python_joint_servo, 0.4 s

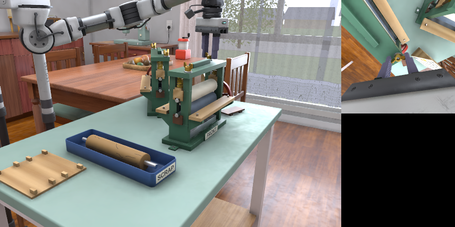R joints -46 102 79 68 -98 -105 104, 839 113 1097, 0 0 -100, -78 63 0, 35. Torso joints 662. Base. Camera 965 -887 1229, -24 91 -33, 97 26 1
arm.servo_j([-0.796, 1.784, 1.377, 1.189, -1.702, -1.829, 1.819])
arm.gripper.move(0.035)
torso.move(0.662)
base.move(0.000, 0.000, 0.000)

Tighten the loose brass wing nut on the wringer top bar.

arm.servo_j([-0.795, 1.777, 1.367, 1.189, -1.692, -1.836, 1.947])
arm.gripper.move(0.026)
